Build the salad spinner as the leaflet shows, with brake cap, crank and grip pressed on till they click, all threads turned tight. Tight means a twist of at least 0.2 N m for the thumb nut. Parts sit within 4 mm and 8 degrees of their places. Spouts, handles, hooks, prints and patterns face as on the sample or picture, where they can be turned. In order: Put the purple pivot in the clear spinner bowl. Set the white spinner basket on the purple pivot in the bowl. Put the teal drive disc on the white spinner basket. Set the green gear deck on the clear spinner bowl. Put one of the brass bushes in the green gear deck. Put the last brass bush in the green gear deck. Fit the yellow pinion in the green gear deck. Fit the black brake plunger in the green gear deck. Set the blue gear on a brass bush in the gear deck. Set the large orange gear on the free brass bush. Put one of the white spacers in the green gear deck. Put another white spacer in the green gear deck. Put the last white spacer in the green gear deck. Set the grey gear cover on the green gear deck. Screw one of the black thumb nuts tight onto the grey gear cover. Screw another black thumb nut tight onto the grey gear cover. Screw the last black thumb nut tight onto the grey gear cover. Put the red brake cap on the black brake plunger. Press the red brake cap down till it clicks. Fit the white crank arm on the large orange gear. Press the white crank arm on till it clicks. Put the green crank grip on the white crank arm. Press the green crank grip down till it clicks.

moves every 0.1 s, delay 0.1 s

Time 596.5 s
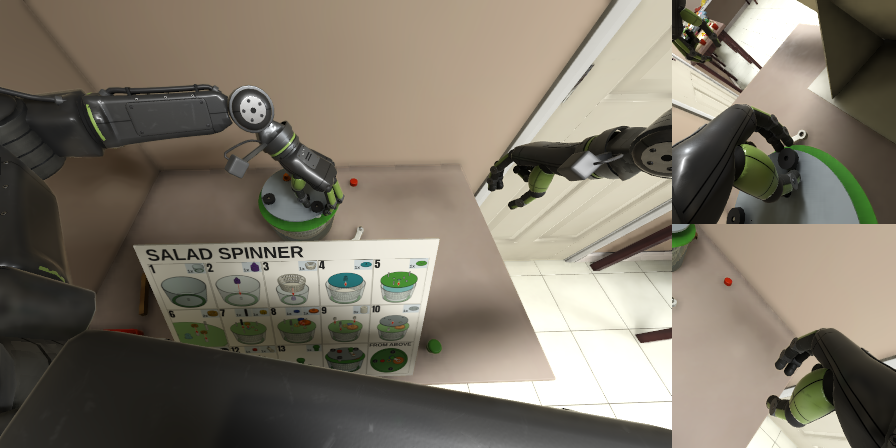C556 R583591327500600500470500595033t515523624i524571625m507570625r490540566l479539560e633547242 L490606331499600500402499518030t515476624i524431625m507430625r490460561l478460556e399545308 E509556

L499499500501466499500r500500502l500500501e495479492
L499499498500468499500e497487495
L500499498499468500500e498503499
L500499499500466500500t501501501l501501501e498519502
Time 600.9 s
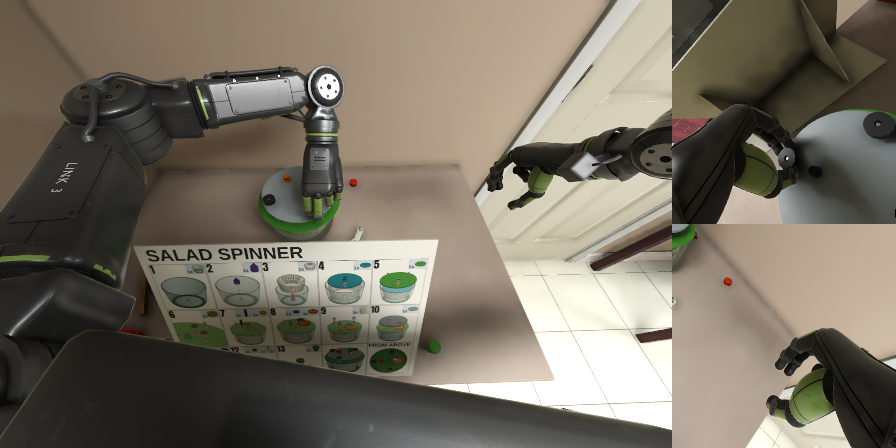C556 R583591327500600500470500595033t515523624i524571625m507570625r490540566l479539560e632547242 L489606330500600500503500600018t515470624i524437625m506436624r490457556l478458551e429549321 E509556

Lt500494498i500503499m500503499
Lt500501500i501500500m500500499r500501500
Lt500502500i500498500m500498500
Lt500504500i500496500m500496500
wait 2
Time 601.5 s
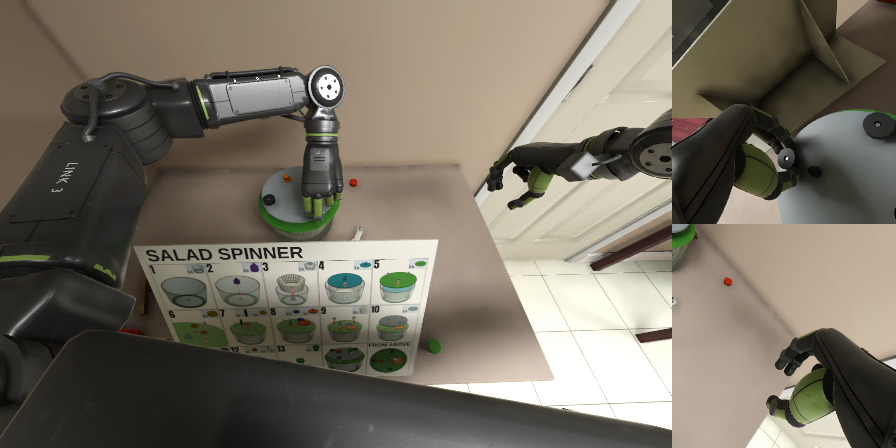C556 R583591327500600500470500595033t515523624i524571625m507570625r490540566l479539560e632547242 L489606331500600500503500600023t515472624i524435625m506433624r490458556l478458551e429549321 E509556

Li500498500
Lm500501500
L499499499500489500500t500502500i500498500
L499499499500474499500e481501496
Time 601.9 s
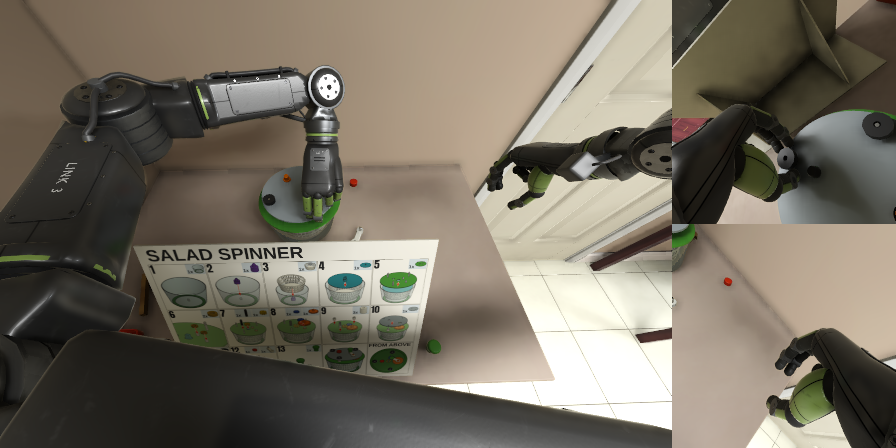C556 R583591327500600500470500595033t515523624i524571625m507570625r490540566l479539560e632547242 L489606331500600500501500600027t515474624i524432625m506432624r490458556l478458551e429549321 E509556

L499500499500461499500m500499500r500500501l500501501
Re500500500 L498500499500452499500r500501504l500500503e461499487
L499499499500448499500m500499501r500501503l500500503
L499499500500447500500t501500501l500500503
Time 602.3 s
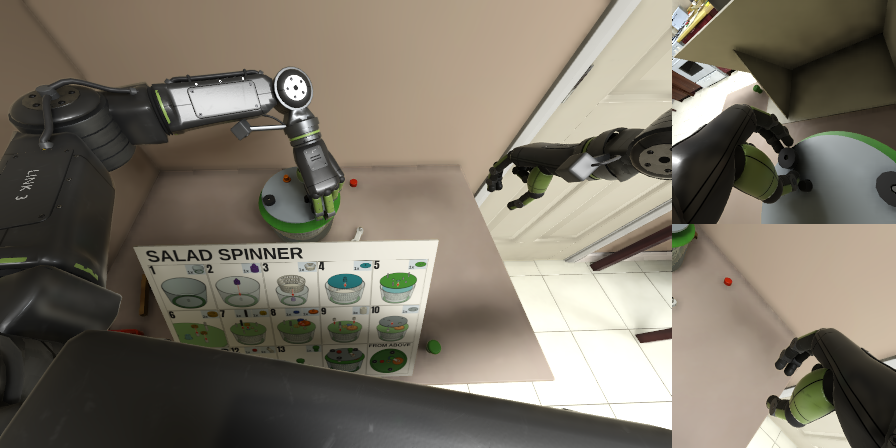C556 R583591327500600500470500595033t515523624i524571625m507570625r490540566l479539560e632546242 L489606330500600500443500582030t514476624i524431625m506431624r490459558l478458553e417549317 E509556

L499499500500447500500t502500501r500500502e461491478
L499499500501447499500
L499499499501453498500r500500502l501501501e475480481
L499499499500461499500
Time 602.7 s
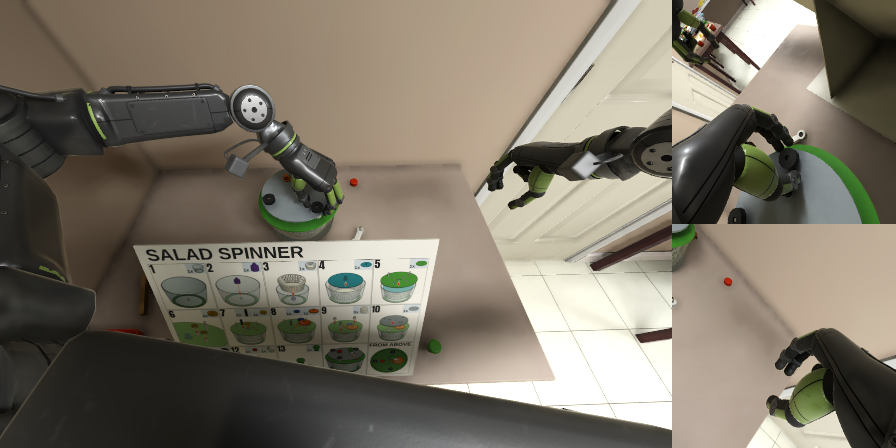C556 R583591327500600500470500595033t515523624i524571625m507570625r490540566l479539560e633546242 L490606331499600500402499519031t515476625i524431625m507429626r490459561l478459555e401546309 E509556

L499500500500465499500m500502499
L499500501501466500500m499503499l500501500
L498500500500467500500m499506498e498496497
L497500501500467500500m498508497e496512499
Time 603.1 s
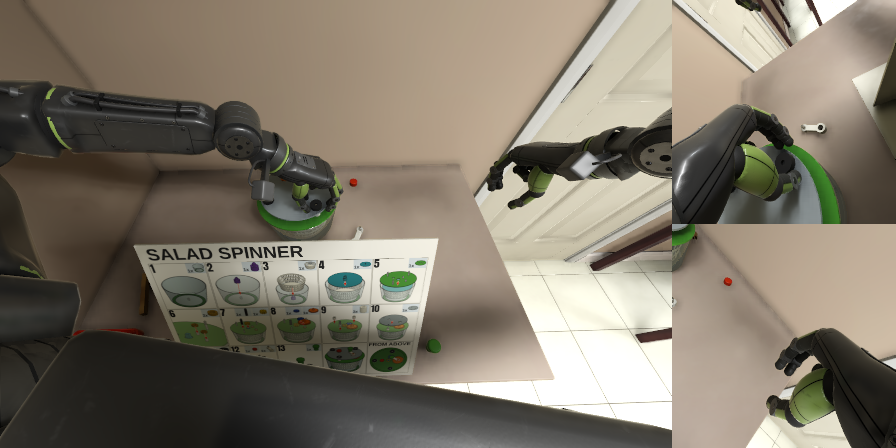C556 R583591328500600500470500595033t515523624i524571625m507570625r490540566l479539560e632546242 L490606331499600500405499468033t515476625i524431625m507426627r490459562l478460556e396538305 E509556

L496500501501465500500m498509497e498527502
L496500502501458500500m498510497e505534508
L497499502501454499500t500500499m499509497e517527515
L499498501501456499500
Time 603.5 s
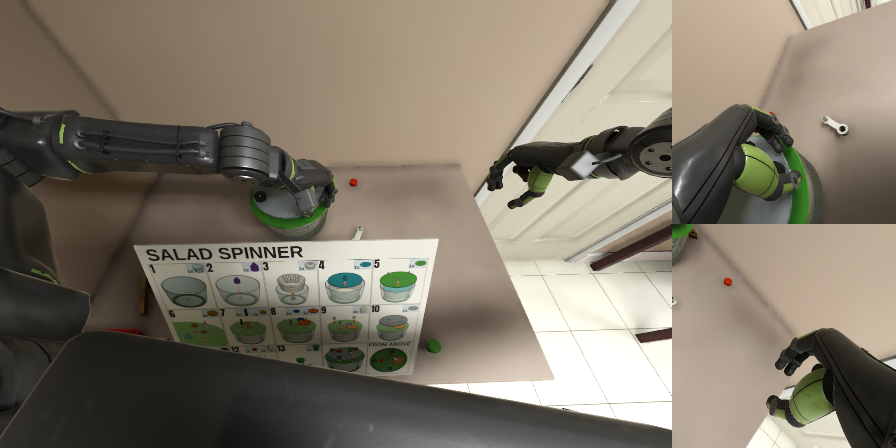C556 R583591328500600500470500595033t515523624i524571625m507570625r490540566l479539560e633546242 L490607331499600499436499423029t515476625i524431625m506432624r490459562l478460556e397547306 E509556

L499498500501463500500
L499498499500479500500i500500501m500498501r500500501l501500501
L500499499500493500500t500500501m500495502r500500502l500500502
L499499499m501495502r500501503l501501502
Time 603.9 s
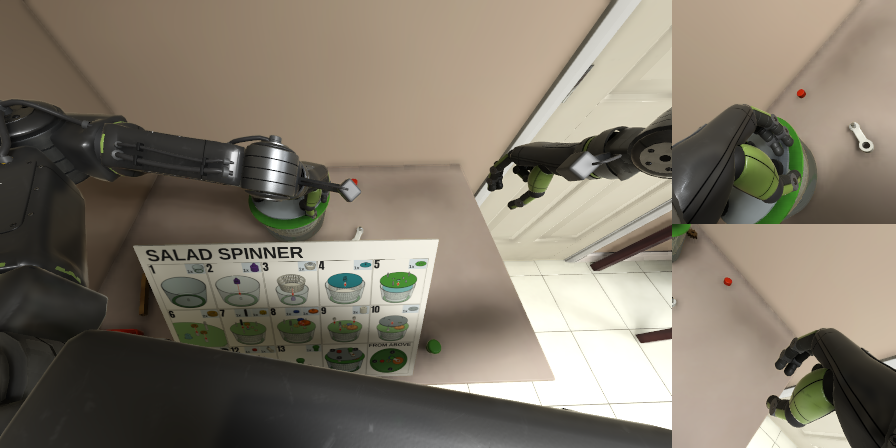C556 R583591327500600500470500595033t515523624i524571625m507570625r490540566l479539560e632546242 L489606331500600500474500403028t515476624i524431625m506435623r490459562l479460556e405551312 E509556

Lr500500502l500500502
Lm500498501r500500502
Ll500500501
L500499499
hold
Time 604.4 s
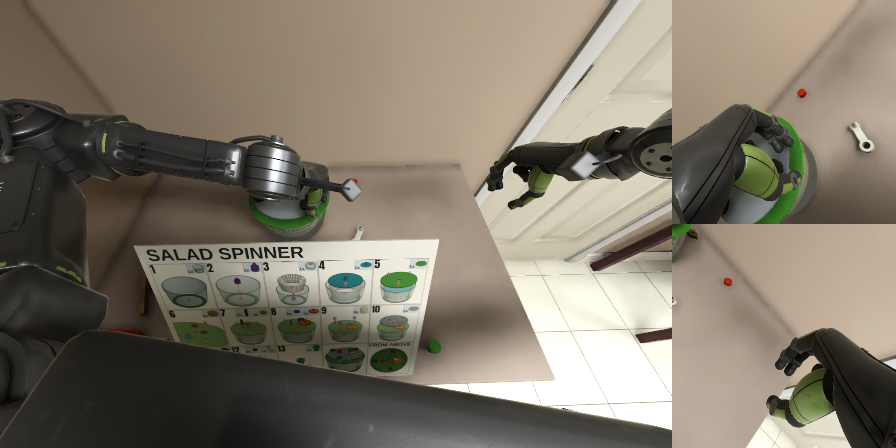C556 R583591327500600500470500595033t515523624i524571625m507570625r490540566l479539560e633546242 L489606331500600500474500403030t515476625i524431626m506430625r490459565l478461559e406551312 E509556

Ll500500501
hold
hold
Lt500504500i500496500m500497500
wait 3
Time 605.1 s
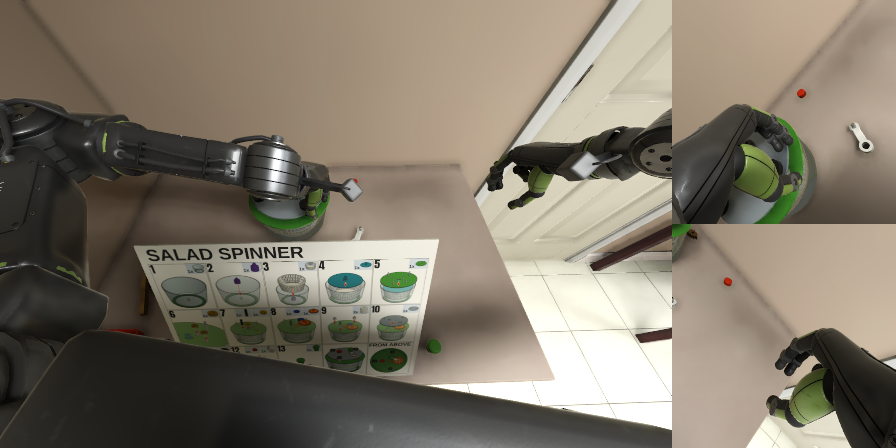C556 R583591327500600500470500595033t515523624i524571625m507570625r490540566l479539560e633546242 L490606331500600500474500403036t515479625i524428626m506428626r490459566l478461560e406551312 E509556

L499498499
L499494499
L499488499
L496481500500503500500
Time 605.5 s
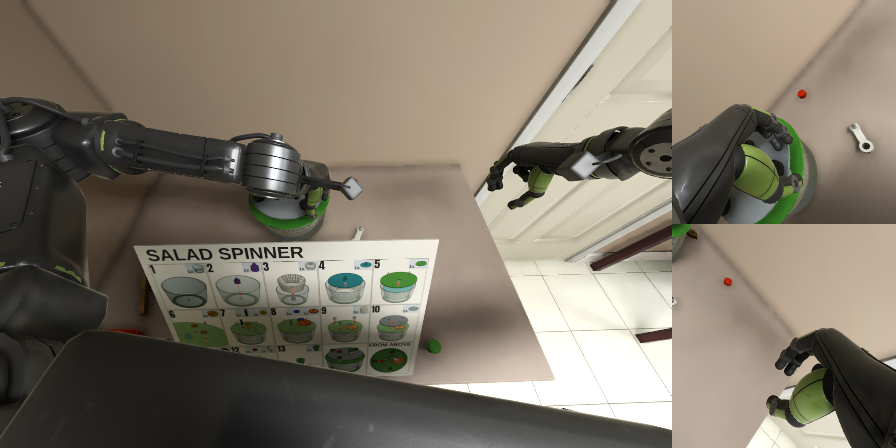C556 R583591327500600500470500595033t515523624i524571625m507570625r490540566l479539560e633546242 L490604331500600500474500403038t515480625i524427626m506427626r490459566l478461560e406551312 E509556

L492478501500506500500
L487484502500510499500
L484493503500513499500
L486499502500511500500
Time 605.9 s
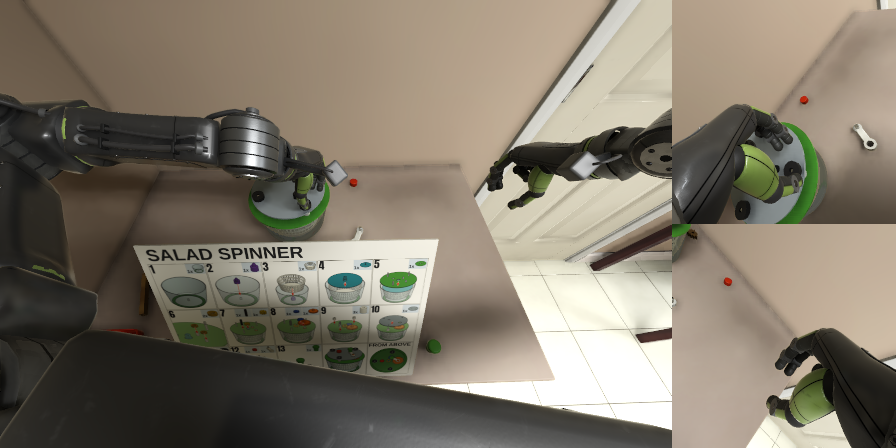C556 R583591327500600500470500595033t515523624i524571625m507570625r490540566l479539560e632546242 L486598332500600500464500407038t515480625i524427626m506427626r490459566l478461560e401547309 E509556

L491501501500507500500
hold
L499500500500501500500
hold
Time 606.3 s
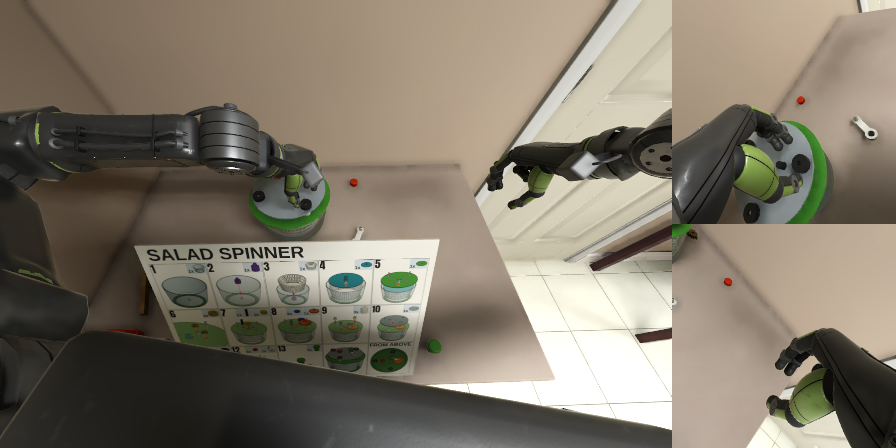C556 R583591327500600500470500595033t515523624i524571625m507570625r490540566l479539560e633546242 L483598332500600500455500411038t515480625i524427626m506427626r490459566l478461560e395548304 E509556

hold
L499503499t500497500i499502500m500501500e500497500
L499506499t500491498i499504499m500504499l501500499
L500509498t500498500i500501500m500501500l501500500
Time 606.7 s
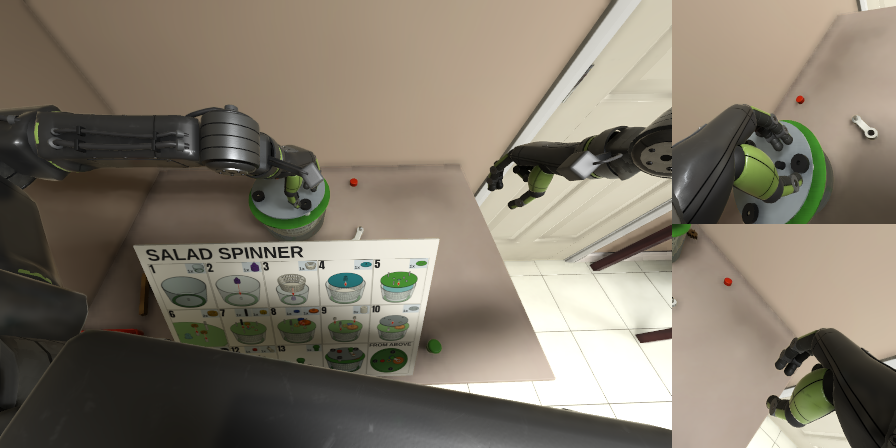C556 R583591327500600500470500595033t515523624i524571625m507570625r490540566l479539560e633546242 L483599333500600500455500411035t515478625i524428626m506428625r490459566l478461560e395547304 E509556

L500512498i500501500m500501500
L499512499
L499510499t500501500
L499507499
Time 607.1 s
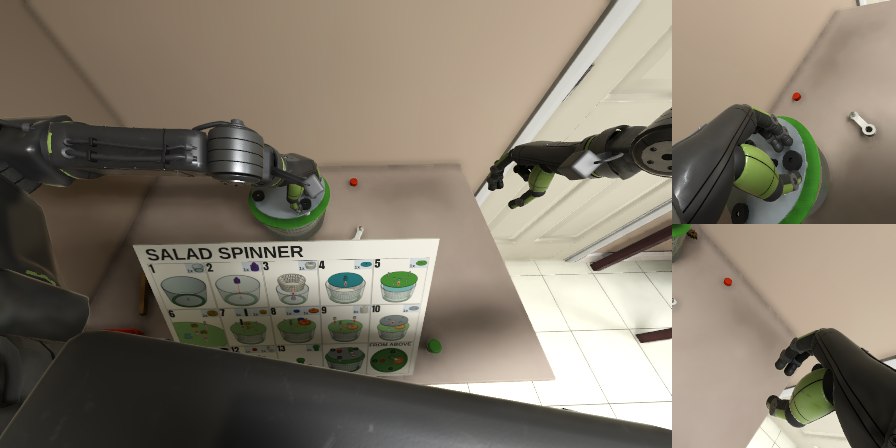C556 R583591327500600500470500595033t515523624i524571625m507570625r490540566l479539560e633546242 L483604332500600500455500411032t515477625i523430625m506430625r490459566l479461560e395549304 E509556

L499504499
hold
L500500499
hold
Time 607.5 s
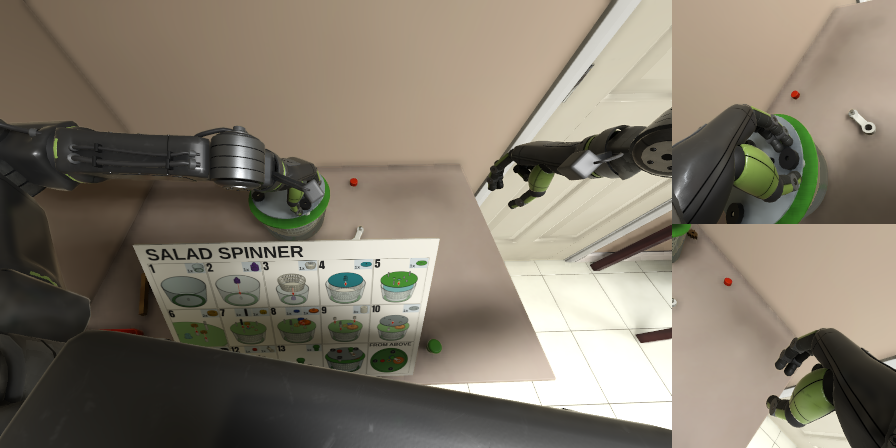C556 R583591327500600500470500595033t515523624i524571625m507570625r490540566l479539560e633546242 L483605332500600500455500411032t515477624i523430625m506430625r490459566l479461560e395550304 E509556

hold
Lt500498500
L499499499t500499500
L499499499500498500500
L499499499500486500500
L500499499500475500500
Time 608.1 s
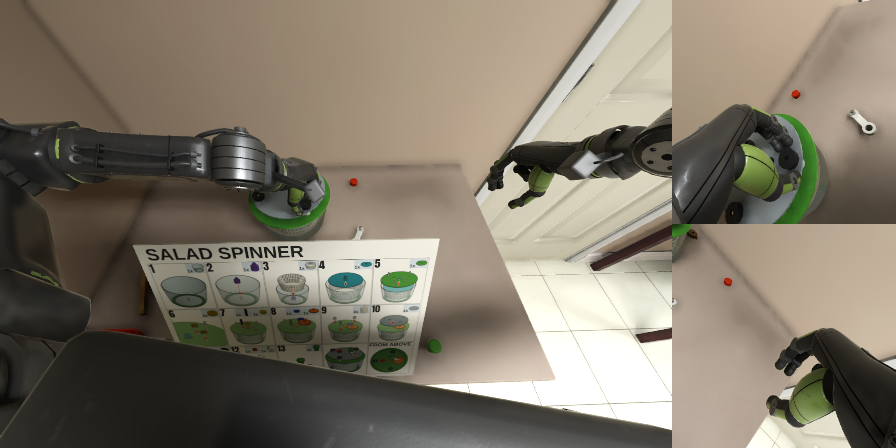C556 R583591327500600500470500595033t515523624i524571625m507570625r490540566l479539560e633546242 L483606332500600500458500409031t515476624i523430625m506430625r490459566l479461560e395550304 E509556

L500499499500481500500
L500499499500493500500
hold
hold
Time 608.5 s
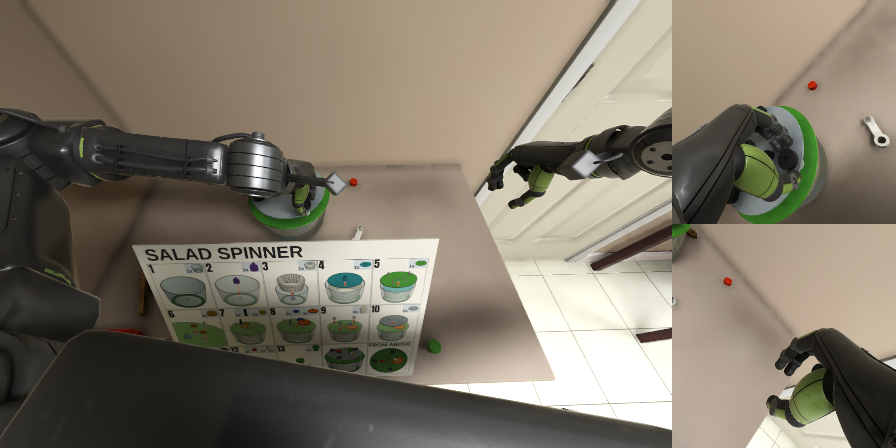C556 R583591327500600500470500595033t515523624i524571625m507570625r490540566l479539560e632546242 L483606332500600500479500402031t515476624i523430625m506430625r490459566l479461560e400551308 E509556

Lt500495500i500505500m500505500
L499498500
Lt500495500i500505500m500505500
Lt500501500i500505500m500505500
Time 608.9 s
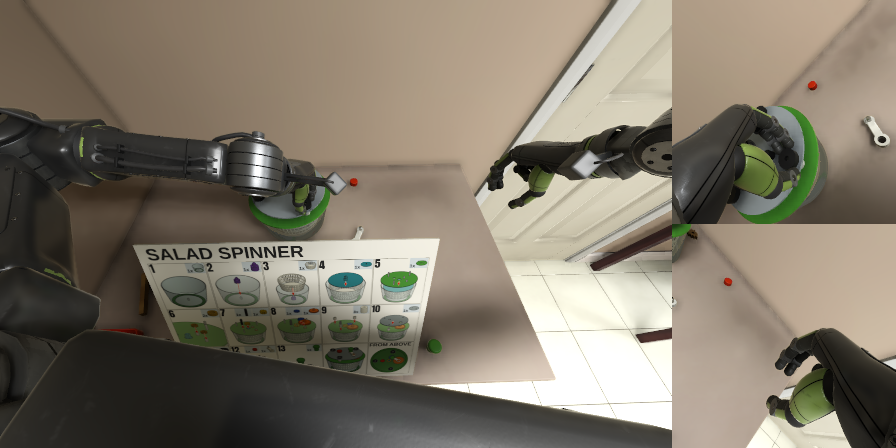C556 R583591327500600500470500595033t515523624i524571625m507570625r490540566l479539560e633546242 L483605332500600500479500402023t515472625i523434625m506434625r490459566l479461560e401551309 E509556

L499499499t500501500i500505500m500505500
Lt500498500i500501500m500501500
Lt501488497i500502499m500502498r500500499l500500499
L499500499500502500500t502481495i499505498m500505497r500500497l500500497
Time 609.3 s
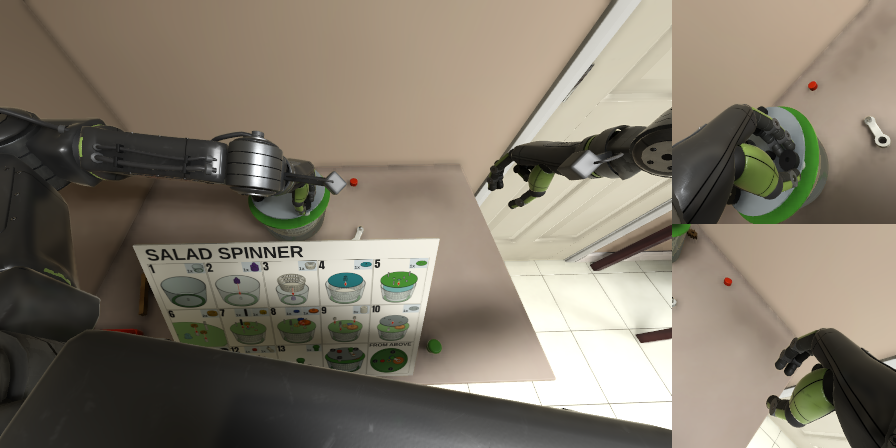C556 R583591327500600500470500595033t515523624i524571625m507570625r490540566l479539560e633546242 L483605332500600500479500402021t515473625i524437626m506437626r490459566l479461560e400551308 E509556

L499500499501515500500t502478493i499509497m500509496
L499499499500529500500t501481494r500500497l501500497e478495483
L498499499500538500500t501481494i498510497r500500497
Re500499499 L498500499500542500500i498510497m499510496l500500498e480490482
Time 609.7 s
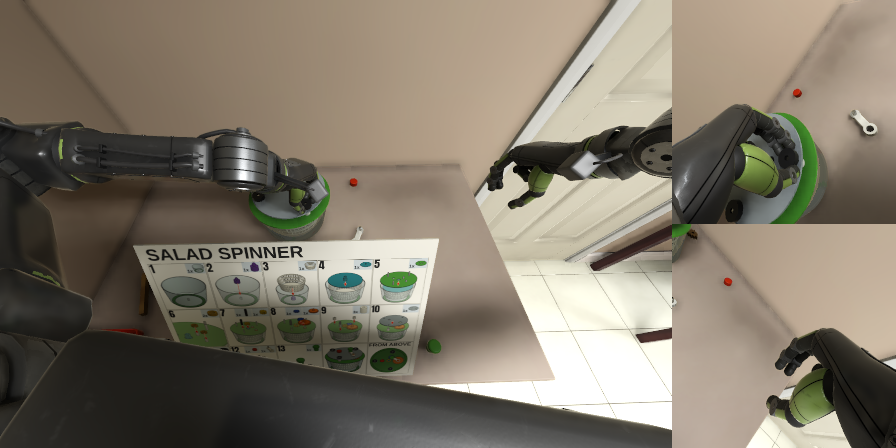C556 R583591327500600500470500595033t515523624i524571625m507570625r490540566l479539560e633546242 L483606332500600499452499412018t516470624i524437625m506436625r491459562l479461556e396551305 E509556

L499500499500541501500r499500497l500500498
L499500499500539500500
L499500499500538500500t500481494r500499497l500499498
L499500500500538500500
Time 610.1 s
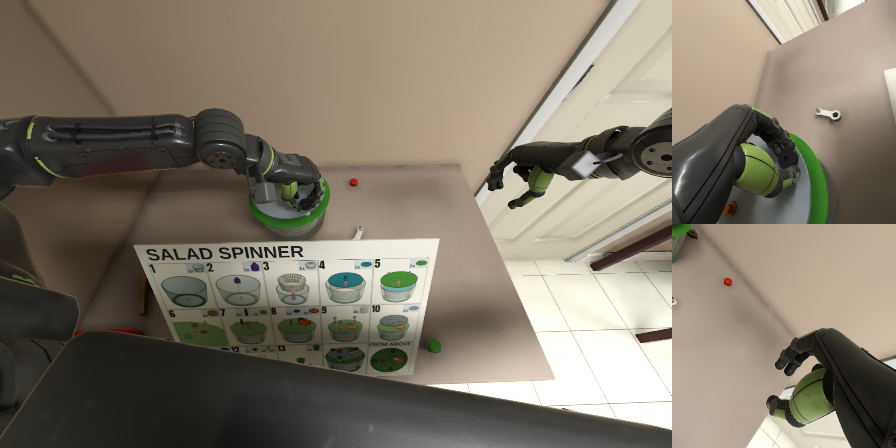C556 R583591327500600500470500595033t515523624i524571625m507570625r490540566l479539560e633546242 L483606332500600500411500454018t516470624i524437625m505437625r490460559l479461554e390548299 E509556

L500500499500538500500e507502507
Re500502501 L500500499500538500500r499499499l500499498
L499500499500544500500
L499500499500549500500e526508522
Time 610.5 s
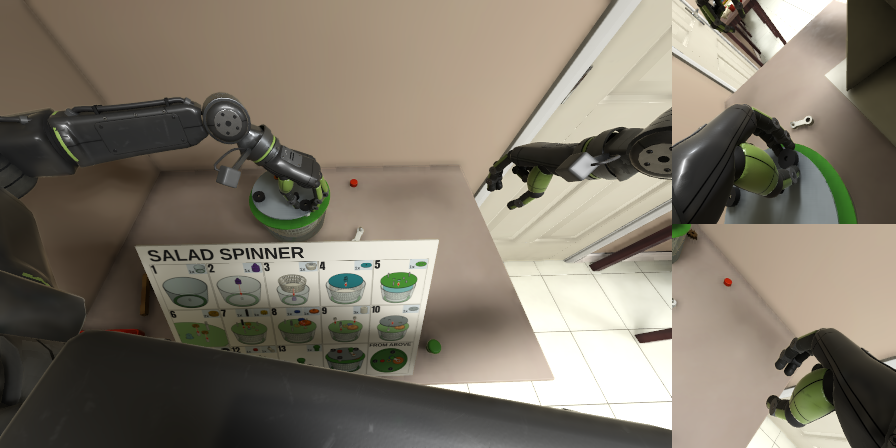C556 R583591328500600500470500595033t515523624i524571625m507570625r490540566l479539560e633546242 L483606332500600500400500509018t516470624i524437625m505437625r490458557l478459552e393549302 E509556

L500500498500552501500r500499499l500499500
L500500498500553501500
L500500498500553500500e543503525
L500500498500552500500
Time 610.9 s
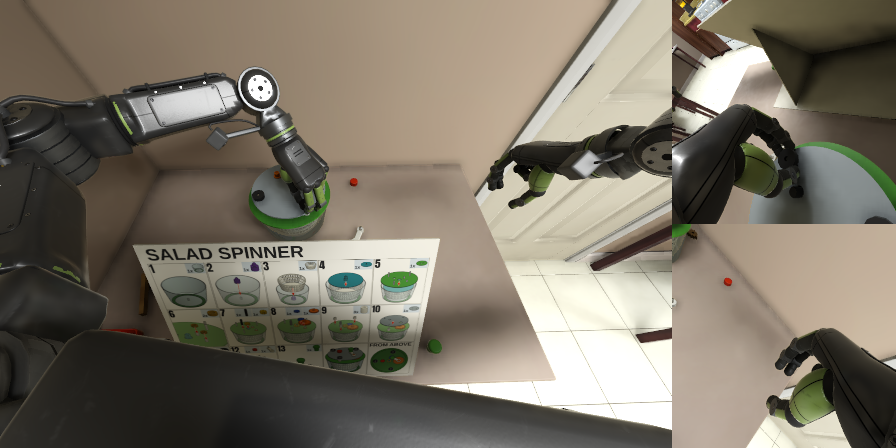C556 R583591327500600500470500595033t515523624i524571625m507570625r490540566l479539560e633547242 L483605332500600500434500575018t516470624i523438625m505437625r490457556l478458551e406552312 E509556

L499500498500546501500
L499500498500538501500t499480493m500508497e533498513
L499500498501523501500
hold
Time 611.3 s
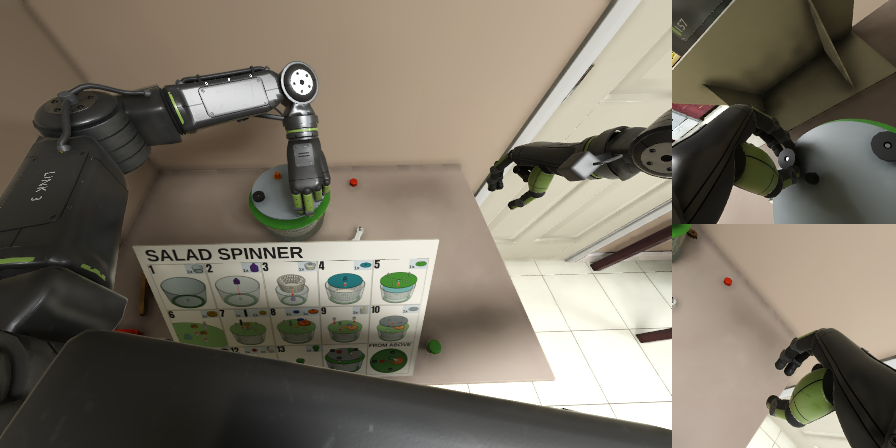C556 R583591327500600500470500595033t515523624i524571625m507570625r490540566l479539560e632547242 L483606332501600499489501599018t516470624i523438625m505437625r490457556l478458551e420552318 E509556

hold
hold
Lt500485496i499507498m500507498
Lt500495499i500502499m500502499
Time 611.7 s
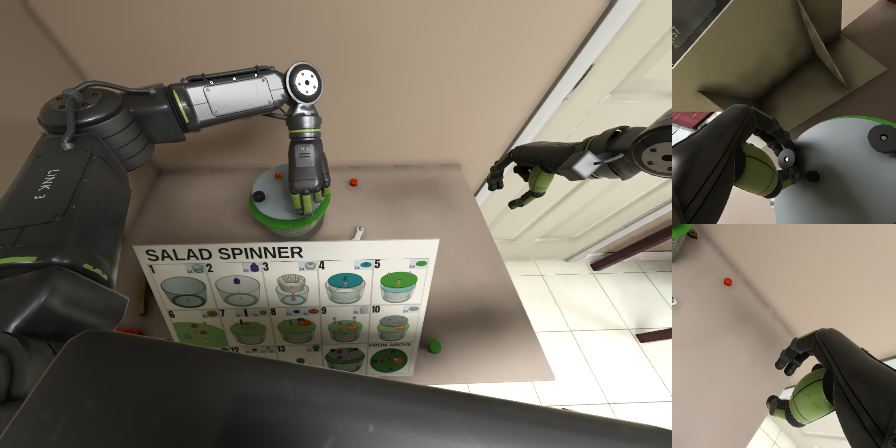C556 R583591327500600500470500595033t515523624i524571625m507570625r490540566l479539560e633547242 L483606332500600500492500600018t515470624i523438625m506437625r490457556l478458551e422551319 E509556

Lt500501500i500499500m500499500
Lt500503500i500497500m500497500
Lt500504500i500495500m500495500
Lt500504500i500494500m500494500r500501502l501502503
Lt500504500m500497500r500502506l500501503
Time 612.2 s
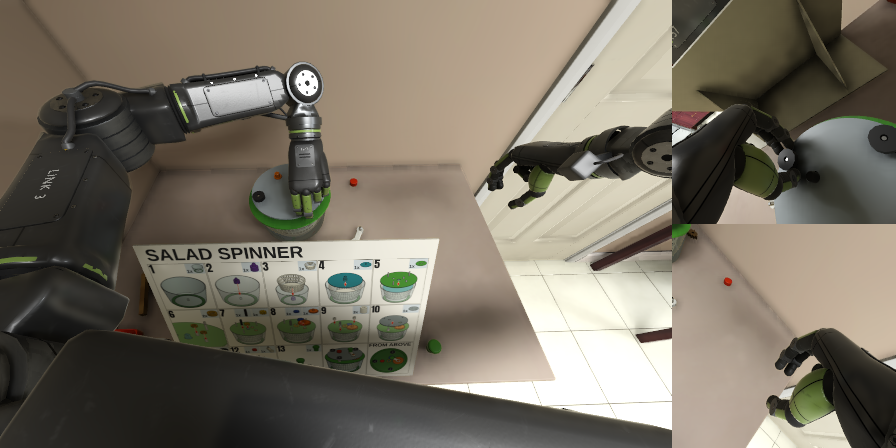C556 R583591327500600500470500595033t515523624i524571625m507570625r490540566l479539560e633547242 L483606332500600500492500600026t515474624i524434625m506432625r490457556l478458551e422551319 E509556

Lt500504500m501499500r500502506l501502505
L499499499500498500500r500500502l500501503
L499499499500485500500t501502500r500500502
L498499500500471500500t501500500r500500502l500500502
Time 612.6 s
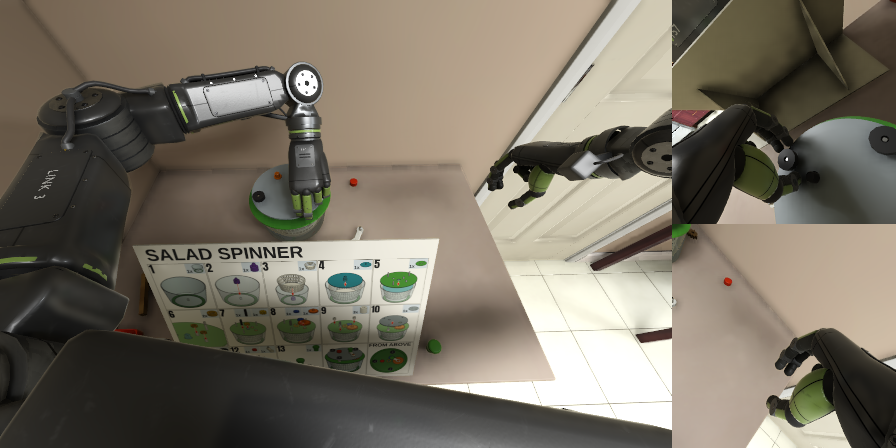C556 R583591327500600500470500595033t515523624i524571625m507570625r490540566l479539560e632547242 L483606332500600500489500599033t515478624i524430625m506430625r490459562l478460556e422551319 E509556

L498499500500459500500t500499500e468500487
L499499499500451499500t500498500r500500502
L499499499500448499500r500500502l501500502
L498499499500448499500e461495476
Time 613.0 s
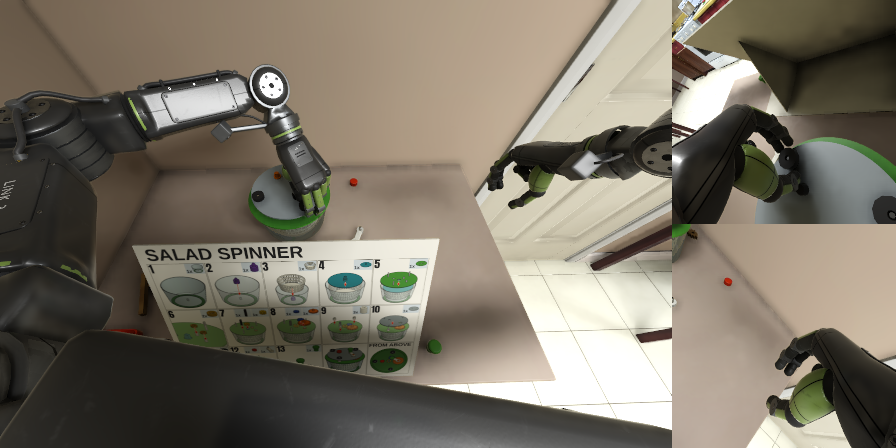C556 R583591327500600500470500595033t515523624i524571625m507570625r490540566l479539560e633547242 L483606332499600500432500573031t515476624i524430625m507430625r490459564l478460558e409552314 E509556

L499499499501448499500
L499499500501449499500e470488476
L500499499500455499500e478485481
L500499499500461499500
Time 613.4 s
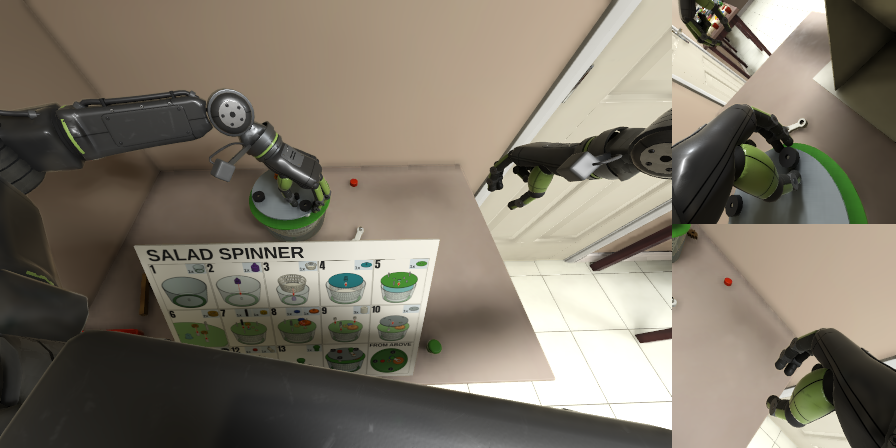C556 R583591327500600500470501595033t515523624i524571625m507570625r490540566l479539560e633547242 L483606332499600500400499506031t515476624i524430625m507430625r490459566l479461559e394549304 E509556

L500499499500464499500
L500499499500465499500
L500500499500465500500e498505499
L499499499500464500500e502519503
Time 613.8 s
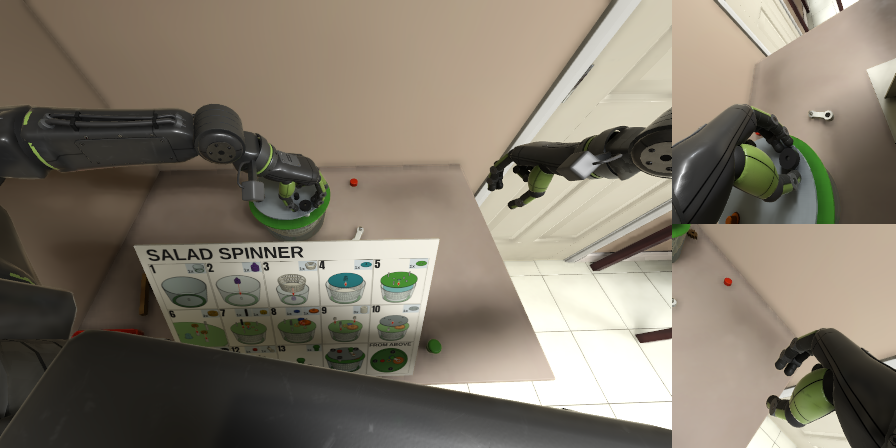C556 R583591327500600500470500595033t515523624i524571625m507570625r490540566l479539560e633547242 L483606332500600500411500455031t515476624i524430625m507430625r490459566l479461559e390544299 E509556

Re500499501 L499499500500458499500e507528508
L499499501501453499500
L500499500501455499500
L501498500501463499500
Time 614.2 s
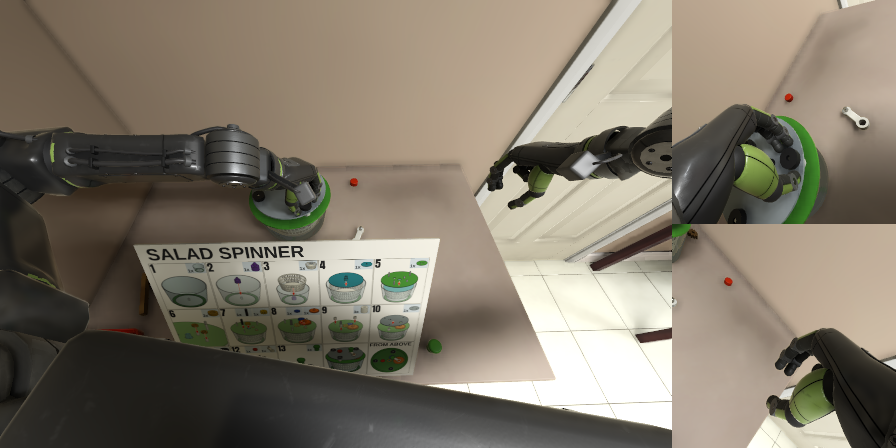C556 R583591327500600500470501595033t515523624i524571625m507570625r490540566l479539560e633546242 L483606332500600500454500411031t515476624i524430625m507430625r490459566l479461559e393553302 E509556

L500499500500478500500
hold
hold
hold
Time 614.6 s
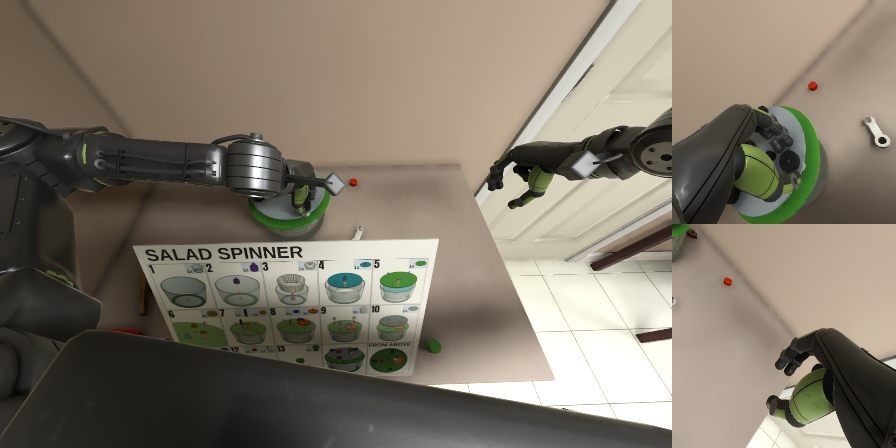C556 R583591327500600500470500595033t515523624i524571625m507570625r490540566l479539560e632546242 L483606332500600500479500402031t515476624i524430625m507430625r490459566l479461559e400554308 E509556

hold
hold
L500499498t500495500i500504500m500504500
L500498497
Li500505500m500505500
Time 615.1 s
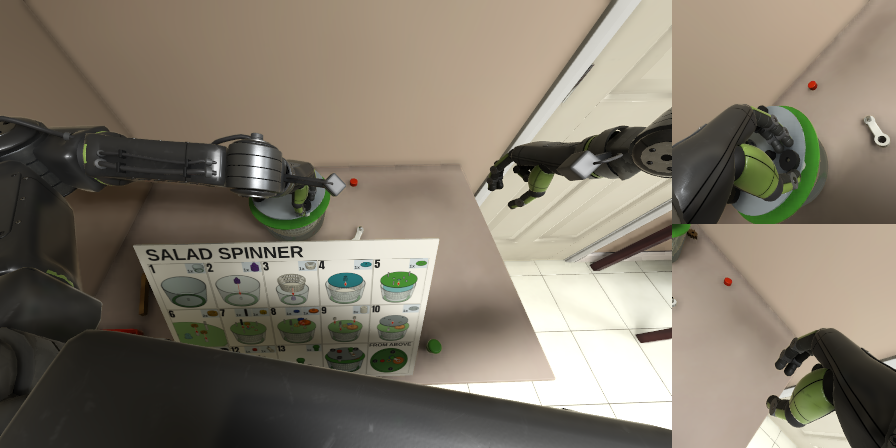C556 R583591327500600500470500595033t515523624i524571625m507570625r490540566l479539560e633546242 L483606332500600500479500402027t515474624i524432625m507432625r490459566l479461559e400554308 E509556

Lt500501500i500505500m500505500
L499499499i500505500m500505500
Lt500499500i500501500m499500500
Lt501491498i499502499m500502499r500500499l500500499
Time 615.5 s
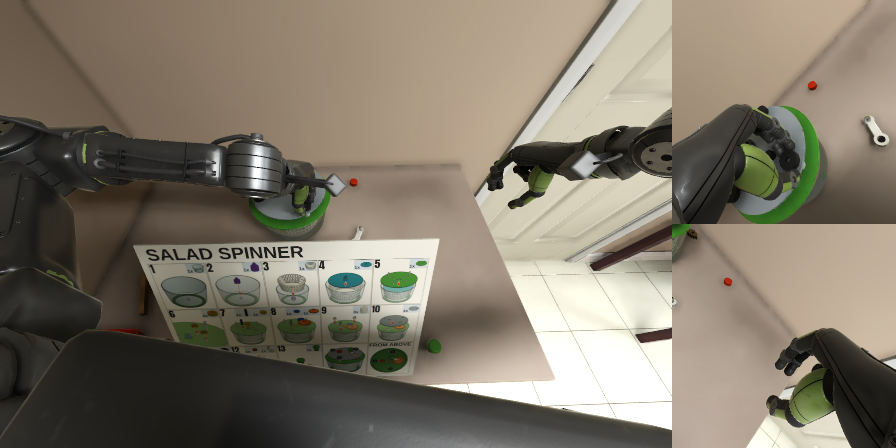C556 R583591327500600500470500595033t515523624i524571625m507570625r490540566l479539560e633546242 L483606332500600500479500402022t515474625i524437626m507438625r490459566l479461559e400554308 E509556

L499499499500502500500t501485496i499504498m500504497r500500497l500500497
L499499499500514500500t501488497m500504498
L499500499500529501500t501488497i499507498m500505498r500500497l501499497
L499500499500541501500t501488497r500500497
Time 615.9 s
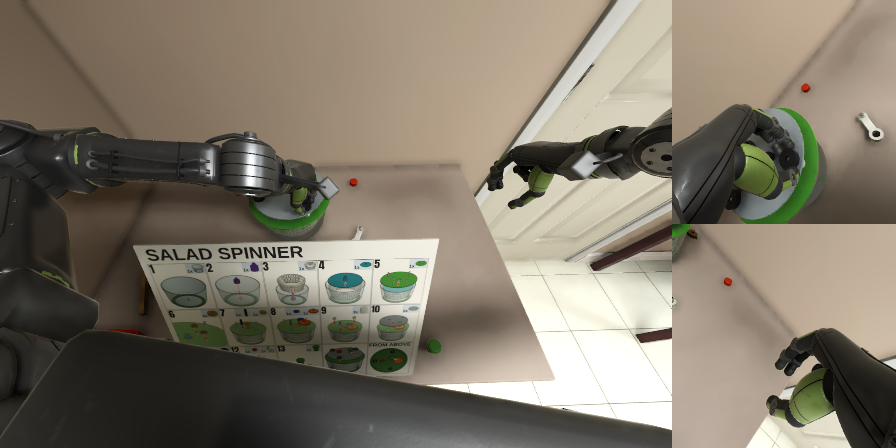C556 R583591327500600500470500595033t515523624i524571625m507570625r490540566l479539560e632546242 L483606332500600500465500406019t515471624i523436625m506437624r490459563l479460557e398554307 E509556

L499500499500546500500t501486496i499509498m500506498l501499498e478484481
Re500498500 L499500499500544500500t501484495i499510497m499507497r500500497l500500498e487473487
L499500499500540500500t501482495m499508497l500500498e494476494
Re500503501 L500500499500537500500r500499497l500500498
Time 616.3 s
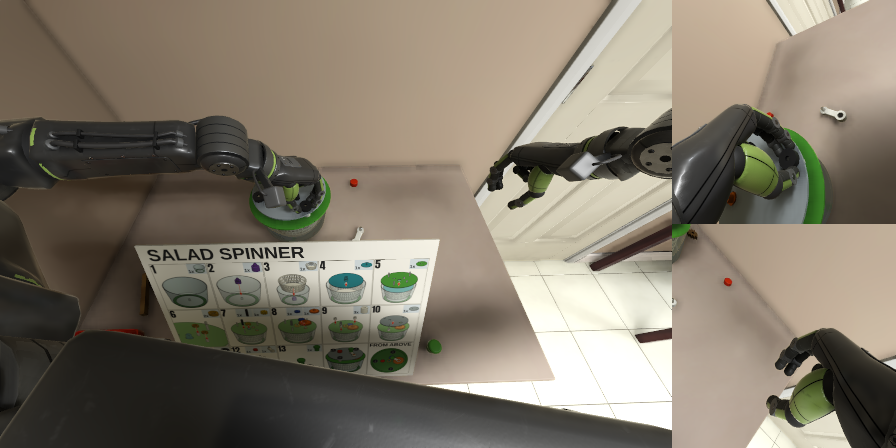C556 R583591327500600500470501595033t515523624i524571625m507570625r490540566l479539560e633546242 L483606332499600500416499446018t515471624i524437625m506438624r490459559l479460554e390548300 E509556

L500500499500536499500l500499498
L500499499500536500500e507502507
L500500499500537500500t501482494m500506498r500499499l500499499
L500500499500542501500
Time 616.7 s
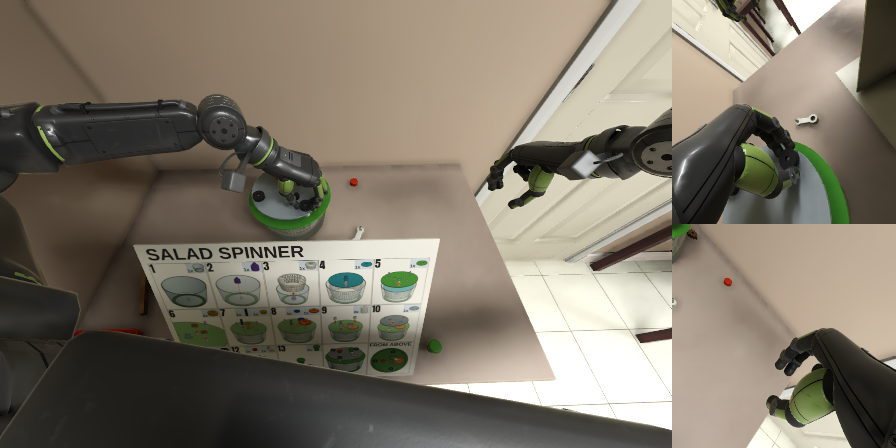C556 R583590327500600500470500595033t515523624i524571625m507570625r490540566l479539560e633546242 L483605332500600500400500496018t515471624i524437625m506439624r490458557l478459552e391545301 E509556

L500500499500548500500e526510522
L500500499500551500500m500507497r499499499
L500500499500552500500
L500500498500553501500e542502525
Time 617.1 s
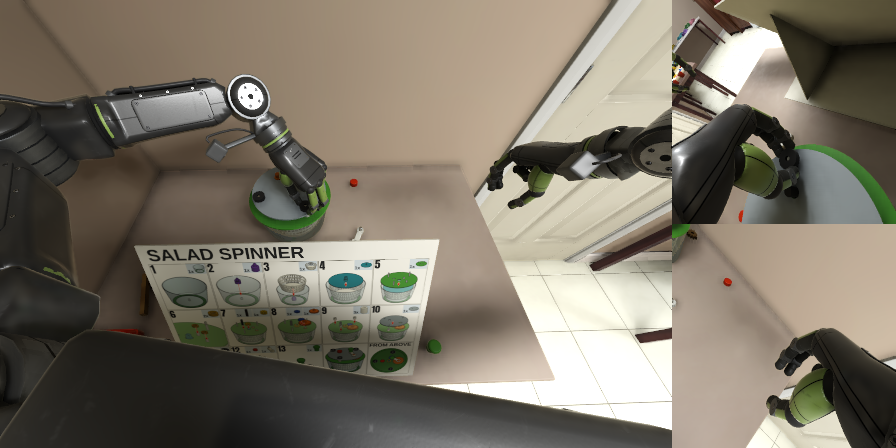C556 R583591327500600500470500595033t515523624i524571625m507570625r490540566l479539560e633547242 L483606332501600500421500561018t515470624i524437625m506438624r490457556l478458551e401550309 E509556

L500500498500552501500
L500500499500546501500
L499500499500538501500
L499500499501522501500
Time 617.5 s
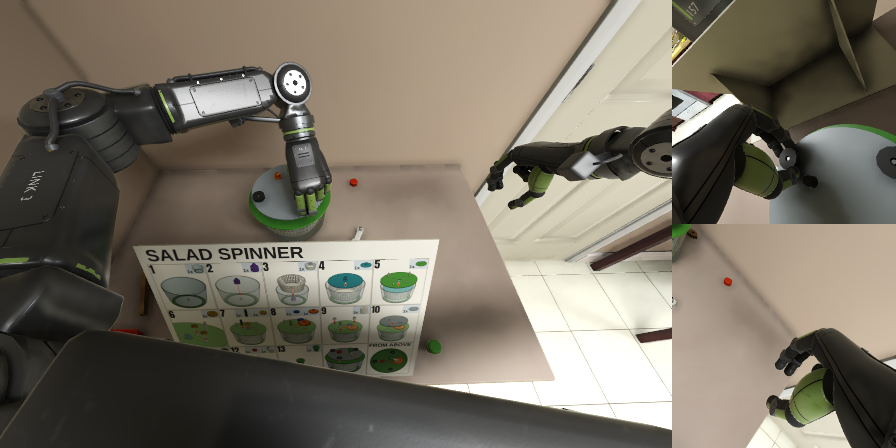C556 R583591327500600500470500595033t515523624i524571625m507570625r490540566l479539560e632547242 L483606332501600499480501598018t515471624i524437625m506439624r490457556l478458551e418551318 E509556

L499500499501508501500
Le502496501
hold
hold
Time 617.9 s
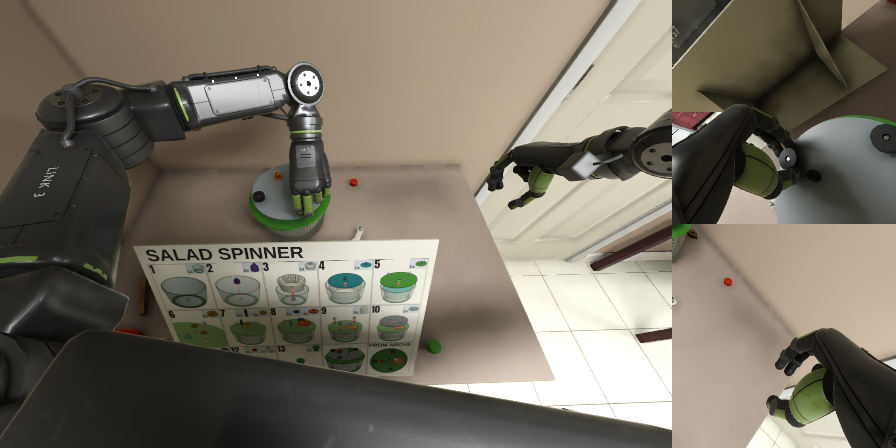C556 R583591327500600500470500595033t515523624i524571625m507570625r490540566l479539560e633547242 L483606332500600500493500600018t515471624i524437625m506438624r490457556l478458551e423550319 E509556

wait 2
Lt500491498i499505499m500503499
Lt501500500i500501500m500501500
Lt500502500i500498500m500498500
Lt500504500i500496500m500496500
Li500495500m500495500
Li500497500
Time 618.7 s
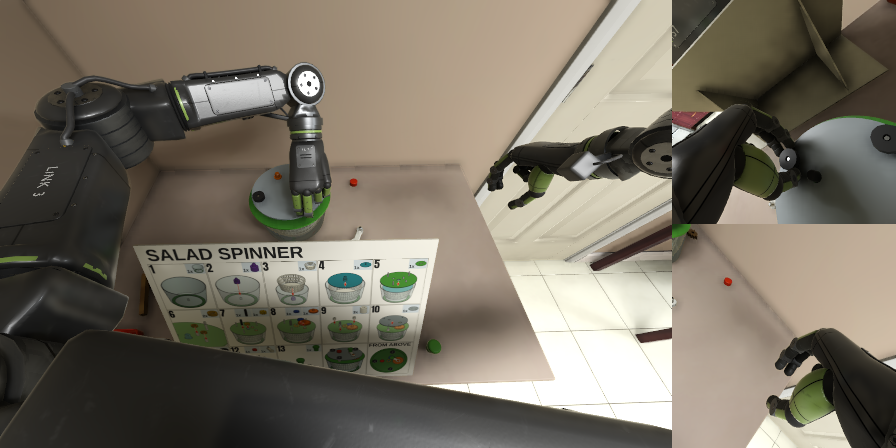C556 R583591327500600500470500595033t515523624i524571625m507570625r490540566l479539560e632547242 L483606332500600500493500600023t515474624i524435625m506436624r490457556l478458551e423550319 E509556

Lt500502500i500497500
Lt500502500i500499500
L499499499500492499500t500502500
L499499499500478499500t500502500
